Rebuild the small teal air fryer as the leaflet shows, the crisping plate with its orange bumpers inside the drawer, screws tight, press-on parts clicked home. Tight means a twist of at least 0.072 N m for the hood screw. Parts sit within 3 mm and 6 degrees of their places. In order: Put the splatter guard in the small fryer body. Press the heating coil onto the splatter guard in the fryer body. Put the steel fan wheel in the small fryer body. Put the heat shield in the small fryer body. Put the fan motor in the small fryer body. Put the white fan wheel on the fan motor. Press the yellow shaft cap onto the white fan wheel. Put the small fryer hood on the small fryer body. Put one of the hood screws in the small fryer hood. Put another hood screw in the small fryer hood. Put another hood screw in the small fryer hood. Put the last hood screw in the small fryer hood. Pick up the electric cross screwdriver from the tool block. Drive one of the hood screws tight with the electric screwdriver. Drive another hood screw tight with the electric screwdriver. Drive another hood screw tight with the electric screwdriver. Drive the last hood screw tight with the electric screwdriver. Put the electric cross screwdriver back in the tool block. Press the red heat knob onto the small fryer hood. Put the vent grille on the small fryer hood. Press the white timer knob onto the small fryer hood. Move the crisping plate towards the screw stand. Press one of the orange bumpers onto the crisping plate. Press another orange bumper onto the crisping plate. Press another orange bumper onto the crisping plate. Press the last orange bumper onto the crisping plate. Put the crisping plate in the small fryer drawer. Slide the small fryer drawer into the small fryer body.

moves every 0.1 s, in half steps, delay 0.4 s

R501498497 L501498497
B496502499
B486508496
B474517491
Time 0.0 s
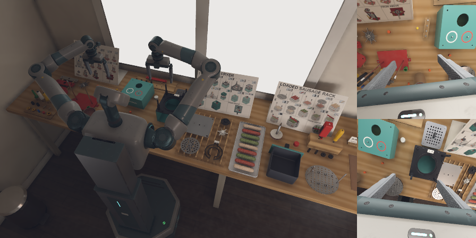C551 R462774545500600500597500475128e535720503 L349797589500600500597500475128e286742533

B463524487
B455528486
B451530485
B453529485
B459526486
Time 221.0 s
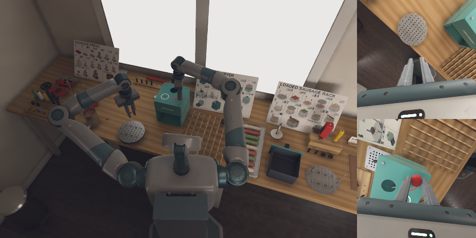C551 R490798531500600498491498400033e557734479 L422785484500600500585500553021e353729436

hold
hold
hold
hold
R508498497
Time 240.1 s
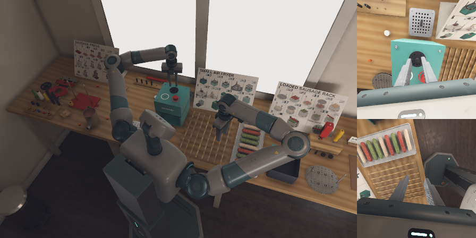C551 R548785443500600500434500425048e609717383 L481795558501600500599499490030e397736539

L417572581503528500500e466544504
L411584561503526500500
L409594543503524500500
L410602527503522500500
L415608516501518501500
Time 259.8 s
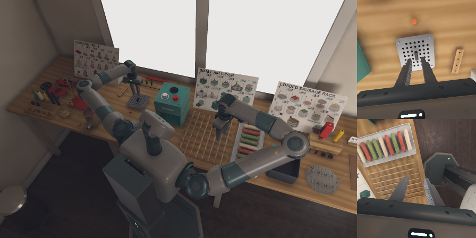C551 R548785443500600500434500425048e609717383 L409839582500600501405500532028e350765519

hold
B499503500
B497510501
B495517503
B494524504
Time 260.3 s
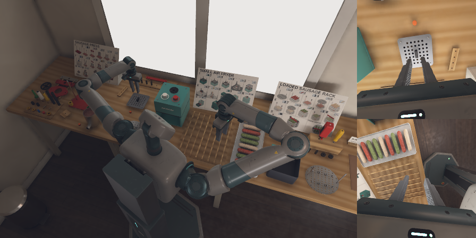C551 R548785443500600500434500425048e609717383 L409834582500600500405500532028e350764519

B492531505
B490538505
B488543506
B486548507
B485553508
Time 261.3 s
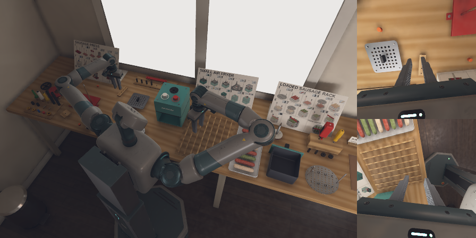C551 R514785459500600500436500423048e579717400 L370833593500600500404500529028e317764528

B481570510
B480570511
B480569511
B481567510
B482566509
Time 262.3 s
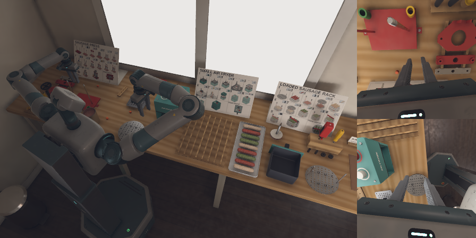C551 R441785489500600500442500419048e508717436 L288834612500600500402500522028e236764544

B489540506
B491534505
B492528504
B494521503
B497514502
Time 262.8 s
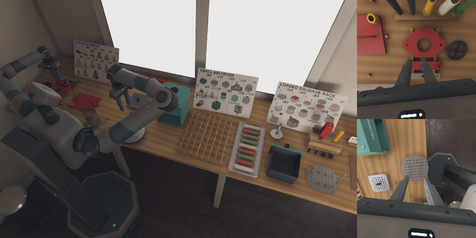C551 R410785500500600500444500417048e479717449 L253834619500600500402500519028e204764548

B499506501
hold
hold
hold
hold
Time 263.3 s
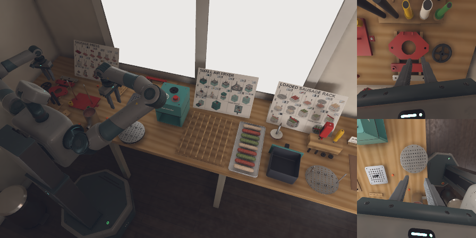C551 R395785505500600500446500416048e465718455 L236834621500600500402500518028e188764551

hold
hold
hold
hold
hold
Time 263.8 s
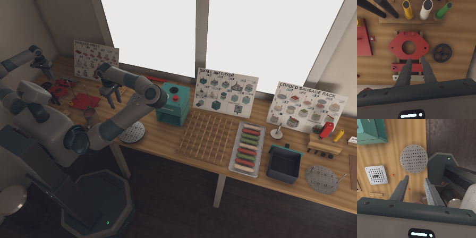C551 R395785505500600500446500416048e464717455 L236834621500600500402500518028e188764551

hold
L527502499500498500500
L557506502500496500508
L594512504500494500500
L618514505500494500500
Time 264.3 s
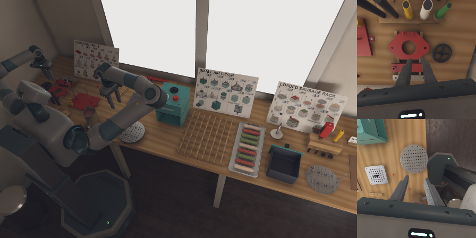C551 R395785505500600500446500416048e464717455 L236834621500600500402500518028e188764551

L632518507500492500500
L636518506500492500500
L638518505500492500500e586498570
L639518507502492499500e590494567
L639516507502490499500e597498567
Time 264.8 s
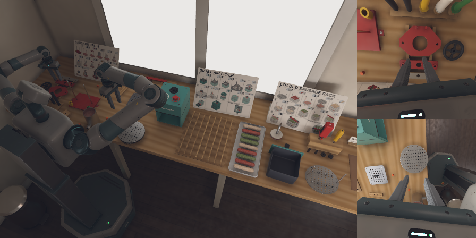C551 R395785505500600500446500416048e464717455 L252836622500600500401500514036e194764557

L639518507502490499500e603506565
L639518507500490500500e606508560
L637518508500492500500e611508556
L637518508502492499500e615508551
L636520506502492499500e615510545
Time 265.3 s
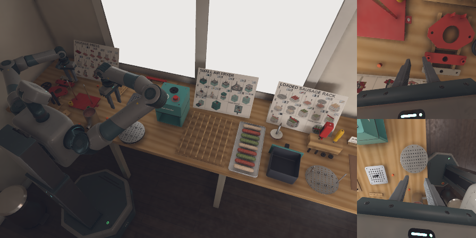C551 R395785505500600500446500416048e464717455 L277840624500600500400500509036e211764571

L625522505502492499500
L606524504502494499500
L570532502
L534538499502498499500
L510530497
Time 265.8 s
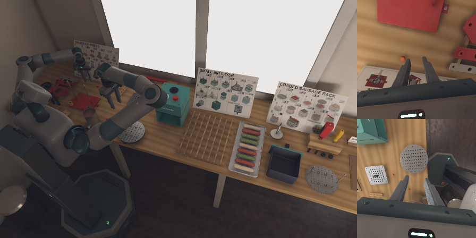C551 R395785505500600500446500416048e464717455 L309845626500600500400500502036e234765582

L502514499
hold
hold
hold
L499516498
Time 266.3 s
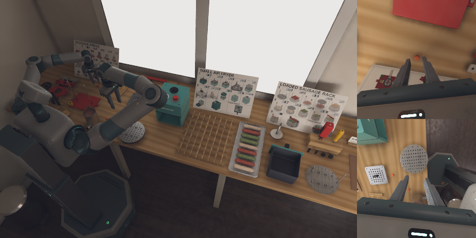C551 R395785505500600500446500416048e464717455 L320851627500600500400500499036e246769586

L499534498
L499546498
L499544498500500500500
L499530498
hold
hold
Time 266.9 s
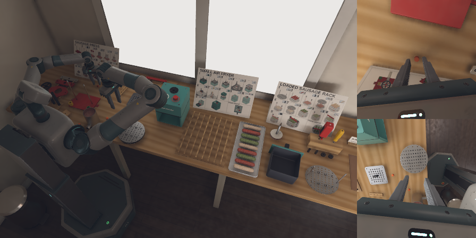C551 R395785505500600500446500416048e464717455 L320854627500600500400500499036e247771586

L500498497500500500464
hold
hold
hold
L499498498
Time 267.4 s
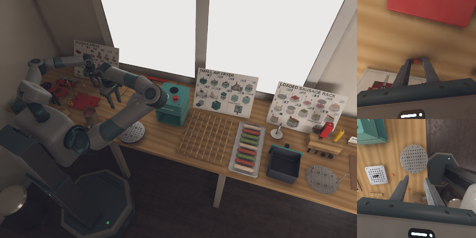C551 R395785505500600500446500416048e464717455 L320860627500600500400500499035e247774586

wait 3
L500472497e504484502
L500446497e501472502
L503422498e498460501
L508416494
L532436486
L563460477
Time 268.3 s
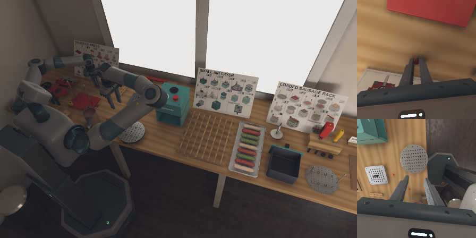C551 R395785505500600500446500416048e464717455 L320860627500600500400500499015e247773586

L594482468500502500500
L614492461500504500500
L624496455500504500500e604500511
L629496454500504500500e617498508
L629496454500504500500e621498503
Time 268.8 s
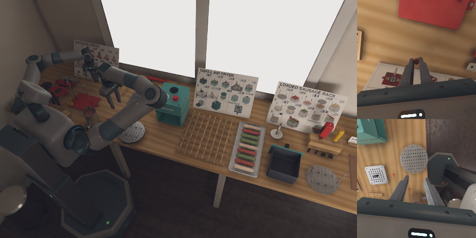C551 R395785505500600500446500416048e464717455 L323847626500600500400500499015e249767587

L629496454502504499500
L629498454502504499500
L629498454502504499500
L627498455
L627498455502504499500e626506474
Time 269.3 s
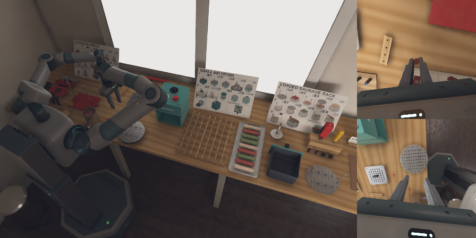C551 R395785505500600500446500416048e464717455 L347845618500600499400500501015e270766589

L627500455502504499500e633504466
L626500457502504499500
L614504461
L594512465502504499500
L560524476
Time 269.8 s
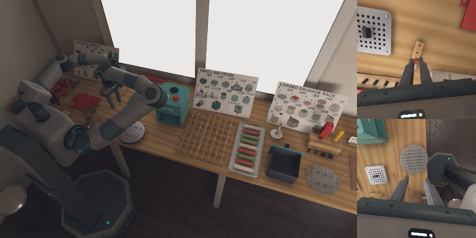C551 R395785505500600500446500416048e464717455 L376846608499600499400499504015e295768586

L529532488
L508526497
hold
hold
hold
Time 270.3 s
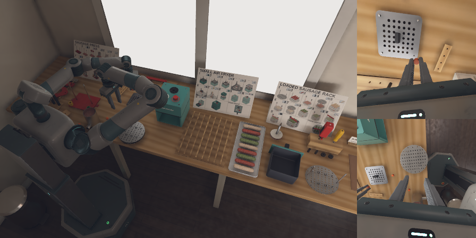C551 R396785505500600500446500416048e464717455 L399848600499600500400499507015e317770578

hold
hold
hold
L493500500
hold
hold
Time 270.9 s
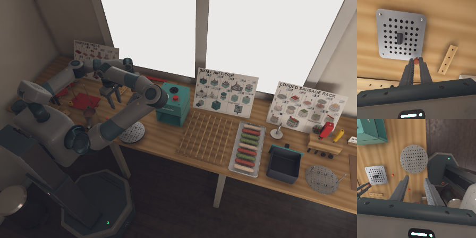C551 R396785505500600500446500416048e464717455 L400851600500600500400500507015e319772577

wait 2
L497500500
L497504500
L498508497
L498512497
L498512497
L496514498497500500500
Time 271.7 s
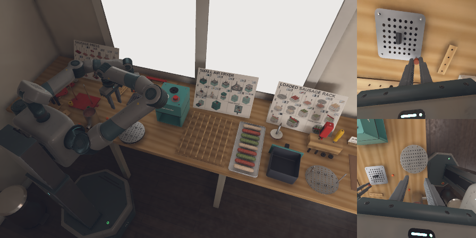C551 R396785505500600500446500416048e464717455 L400852601500600500400500507015e318772577

L496512498
L497512500
L499512498
L499514498
L496516498
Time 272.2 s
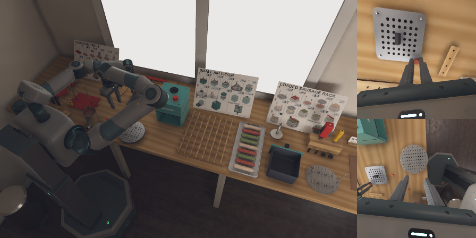C551 R396785505500600500446500416048e464717455 L400854600500600499400500507015e318774577

L497516500
L497512500e506504495
L497512500
hold
hold
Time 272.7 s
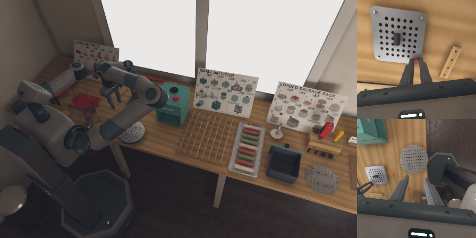C551 R396785505500600500446500416048e464717455 L400857600500600499400500507015e319776576

hold
R486516511500498500500 L497506500
R473538524500494500488 L497500500500500500515
R454564538500490500500
R441580548500486500500 L497492500
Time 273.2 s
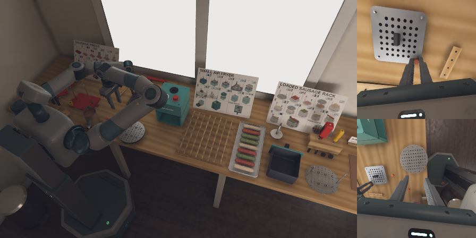C551 R395785505500600500446500416048e464717455 L400857600500600499400500507015e319775576

R432588552500484500500e460534606 L496464498
R429592555500484500500 L493434498
R428592558502484499500 L482406503
R428594558503484500500 L466388508
R428594558503484500500 L444384515e444436525
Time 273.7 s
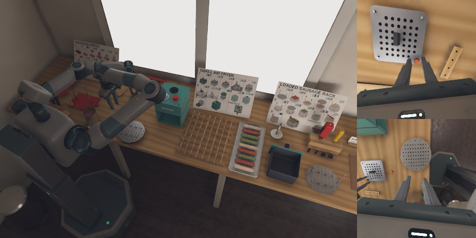C551 R389796512500600499451499413036e461720466 L400857600500600499400500507030e319776576

R428594558501484502500 L424384523e428430528
R428596558501484502500 L410388527
R428598558503484500500e439570582 L402394530500500500500
R433598557503486500500e437568576 L399394530
R436598554503486500500 L398396531
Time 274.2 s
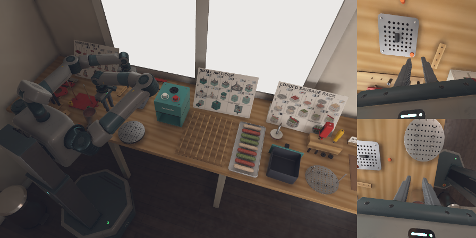C551 R374815524500600499461499408036e451729489 L394838602500600499400500507030e313766580

R445604547503488500500 L396398529
R455602537503490500500 L396398529
R473590524 L398398531
R486568511 L399398530e428450498
R497540502 L401400528
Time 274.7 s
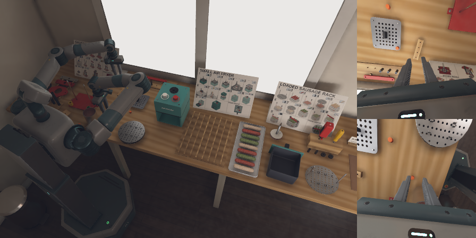C551 R360836536500600499471499404036e437743506 L374816609501600500400501507030e293752585

L404402526
L420418521
L441436515
L466462508
hold
